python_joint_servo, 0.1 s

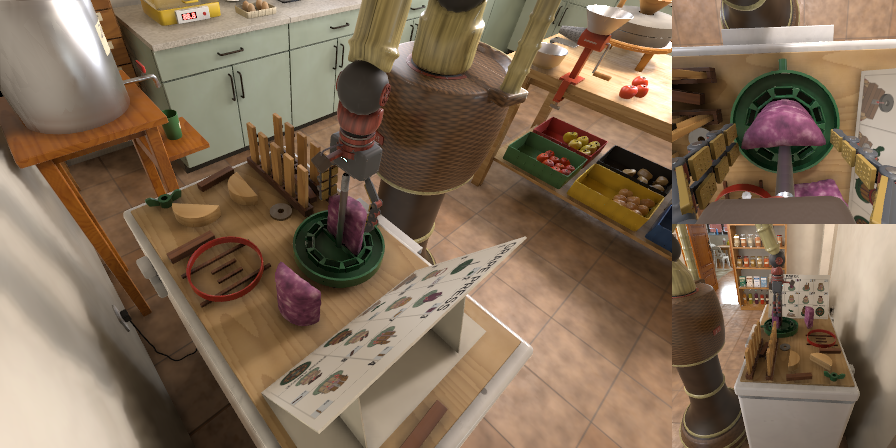R joints -32 20 36 101 -1 23 -161, 446 261 141, 0 -1 -100, -24 97 -1, 120. Torso joints 406. Base. Camera 746 709 674, -35 -58 -73, -89 46 6
arm.servo_j([-0.561, 0.357, 0.628, 1.758, -0.013, 0.398, -2.809])
arm.gripper.move(0.120)
torso.move(0.406)
base.move(0.000, 0.000, 0.000)

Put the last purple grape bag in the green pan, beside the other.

arm.servo_j([-0.561, 0.341, 0.622, 1.767, -0.012, 0.411, -2.809])
